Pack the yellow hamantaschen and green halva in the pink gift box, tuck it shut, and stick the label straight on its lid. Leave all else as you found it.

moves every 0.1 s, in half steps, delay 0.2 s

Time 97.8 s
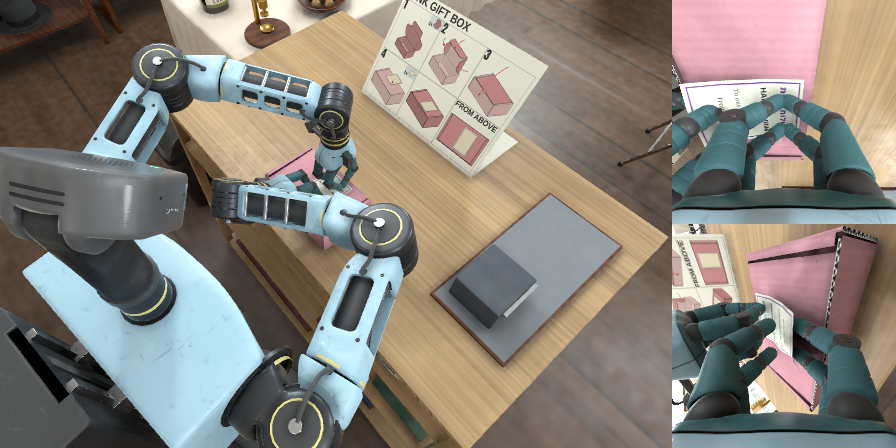C558 R480693386559564549449576461015t518484631i519515631m481517631r481484631e514639326 L496695399500600500577500564000t519504630i519494630m481496630r481506630e421627403

R473492444494500507500e494464499
R483496428489500512500e504446491
R491498413484498515500e517436482
R496502408482498516500e524450479
R497516419482498514500
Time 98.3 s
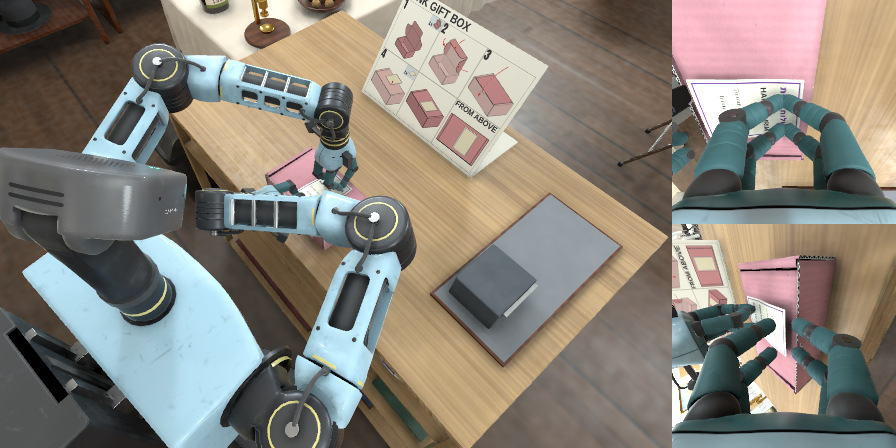C558 R475691377556568548446573459015t518484631i519516631m481517631r481484631e513635326 L496695399500600500577500564000t519504630i519494630m481496630r481506630e421627403

R497536435485500511500
R499554461
R499566479
R507564496
R515554508498500501500
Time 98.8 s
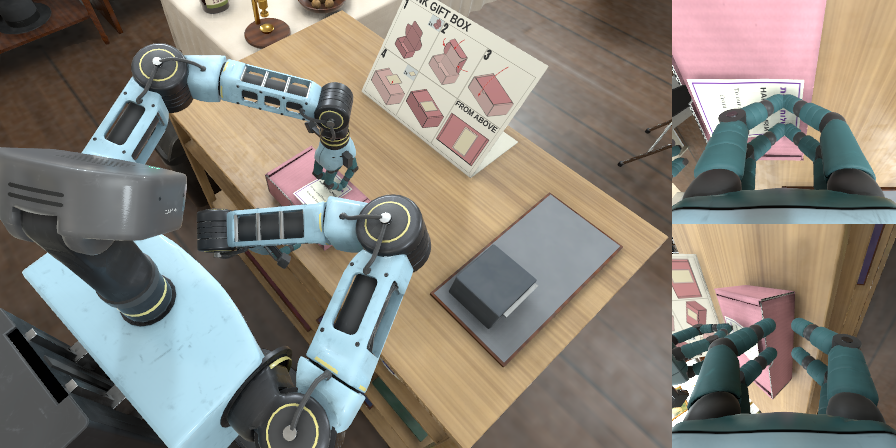C558 R474697364550576542441565452015t518484631i519516631m481517631r481484631e517630323 L496695399500600500577500564000t519504630i519494630m481496630r481506630e421627403

R523536516
R526520521
R521508515
R513502507
hold
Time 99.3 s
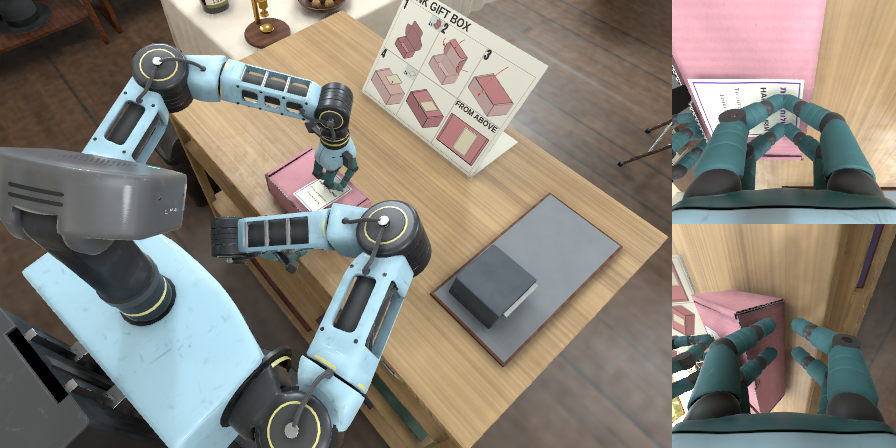C558 R477706366550577541441564451015t518484631i519516631m481517631r481484631e517635324 L496695399500600500577500564000t519504630i519494630m481496630r481506630e421627403

hold
hold
hold
hold
R500500500
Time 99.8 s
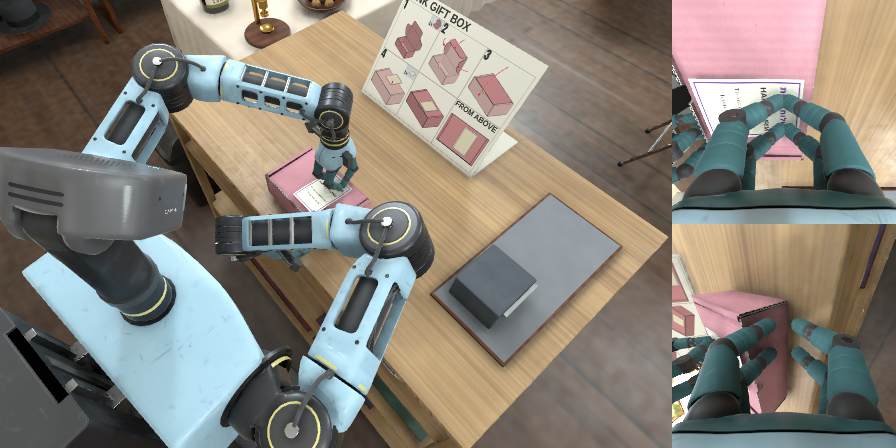C558 R478706367549577541441564451015t518484631i519516631m481517631r481484631e518635323 L496695399500600500577500564000t519504630i519494630m481496630r481506630e421627403

hold
hold
hold
L499506496
L490506489
L480506481
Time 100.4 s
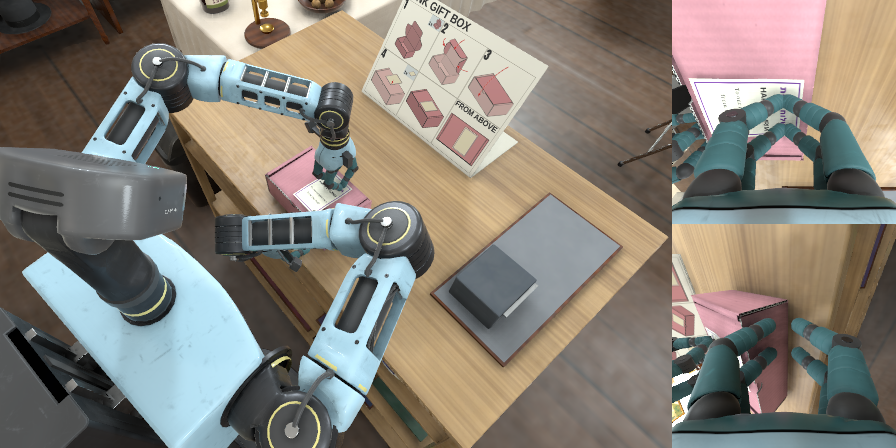C558 R478706367549577541441564451015t518484631i519516631m481517631r481484631e518635323 L496695399500600500577500564000t519504630i519494630m481496630r481506630e421627403

L469506474t500483491
L464506469r500476486
L463504468
L464504469
L464506469i500525485
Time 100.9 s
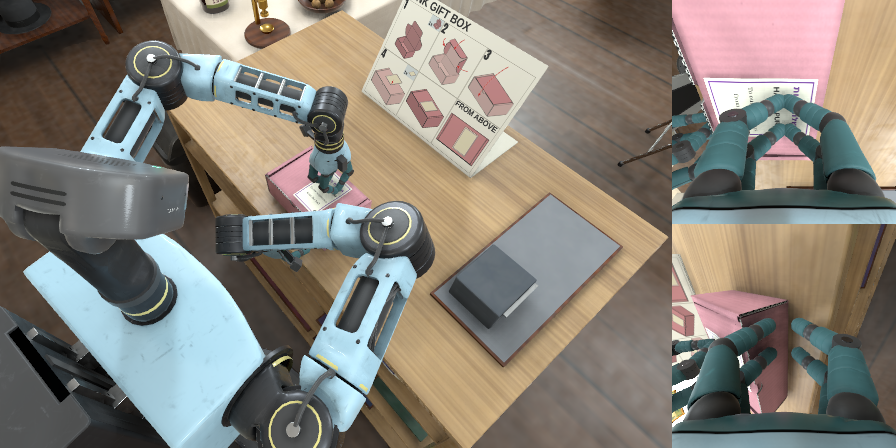C558 R478706367549577541441564451015t518484631i519516631m481517631r481484631e518635323 L493695396501600501577499564000t519505630i519495630m481496630r481506630e417626404

L464504469
L464504469
L464504469
L464504471
L468504471
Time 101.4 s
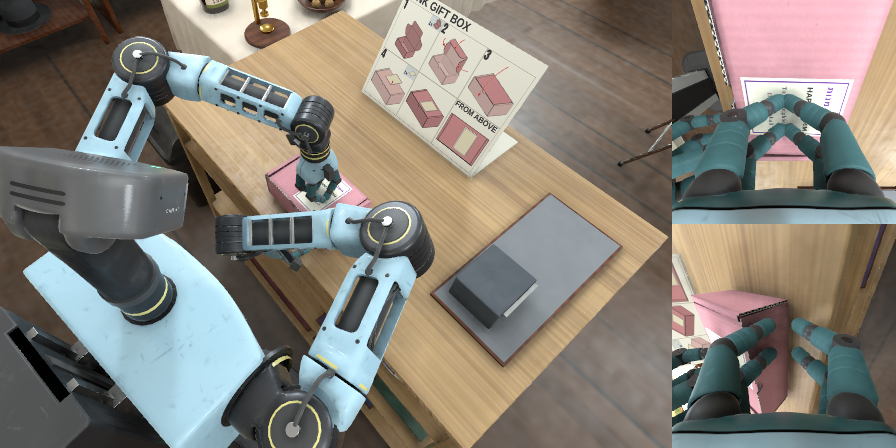C558 R478706367549577541441564451015t518484631i519516631m481517631r481484631e518635323 L486696391501600501577499564000t519505630i519495631m481496630r481506630e412625405

L476504480
hold
L494502492
hold
hold
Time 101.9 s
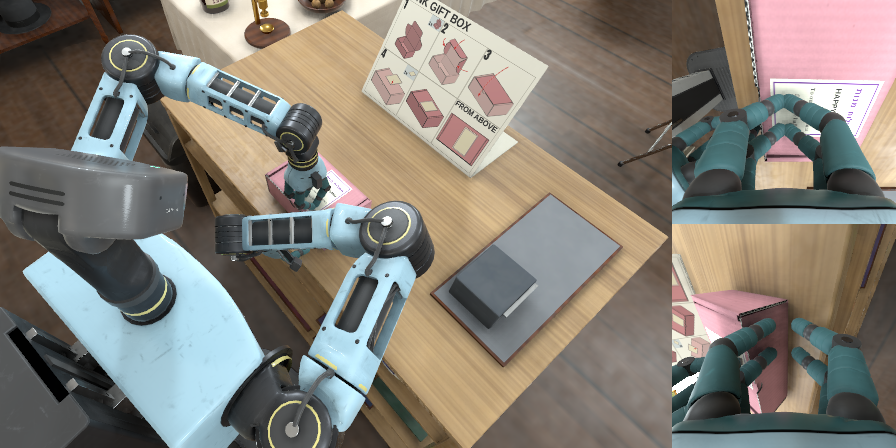C558 R478706367549577541441564451015t518484631i519516631m481517631r481484631e518635323 L480696386501600501577499564000t519505630i519495631m481496630r481506630e408625406

hold
R490478489499500504500t500496500i500505500m500504500r500496500 L499482496t500486492i500522487m500520488r500480488
R484456482494500509500 L496460499t500501498i500505495m500503496r500496496
R489424470485500519500i500504500 L484434508t500517501i500485500m500483501r500515501
R505402464474500529500 L464420520t500523501i500478500m500477501r500522501
R533392459468500537500 L442422535
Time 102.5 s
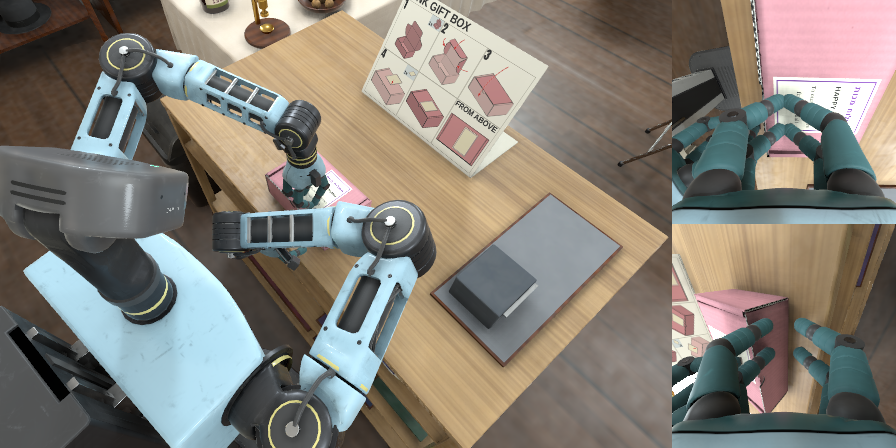C558 R477702366547579540439562450022t518481631i519519631m481519631r481481631e519634323 L480693386500600500577500564000t519506630i519494630m481495630r481507630e408624406

R561396455468500539500 L424428547
R586406453470500538500 L412436555m500494500
R600416453473500533500 L408440558
R605426452477500527500 L408444556e408506488
R600434455478500523500 L415448551e419508486
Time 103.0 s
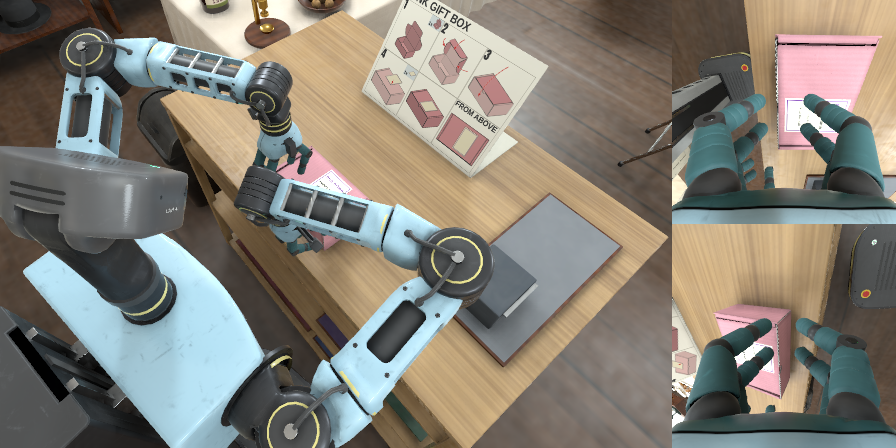C558 R485683357526594522428534440024t518480631i519520631m481521631r481480631e535629309 L467678395501600500577499564039t519528631i519473631m481473631r481528631e393621406

R584446461483500518500 L430458540e437506487
R565460471486500515500 L447468530
R540476481 L467480519
R521488489
hold
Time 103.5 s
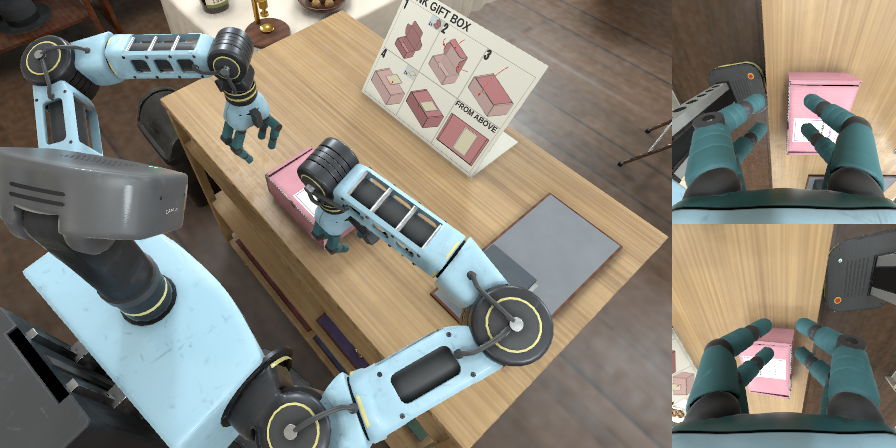C558 R502672350512599511424516437024t518480631i519520631m481520631r481480631e547630290 L453670404501600500577499564039t519528631i519472631m481472631r481528631e377623403

hold
hold
hold
hold
hold
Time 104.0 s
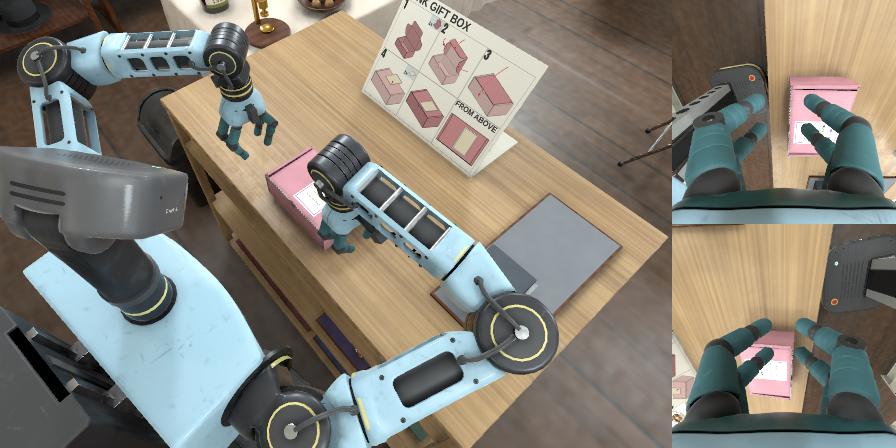C558 R504671349511599509424514437024t518480631i519520631m481521631r481480631e548630288 L451669405500600500577500564039t519528631i519472631m481472631r481528631e375623403

hold
hold
hold
hold
hold
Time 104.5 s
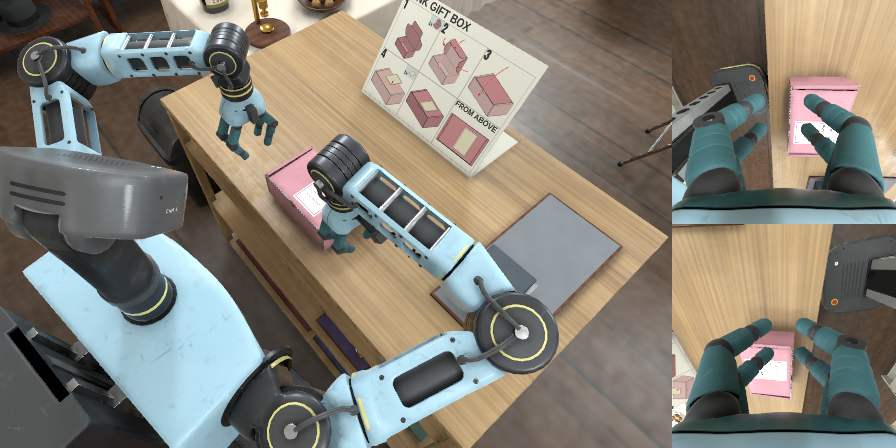C558 R504671349511599509424514437024t518480631i519520631m481521631r481480631e548630288 L451669405500600500577500564039t519528631i519472631m481472631r481528631e375623403

done
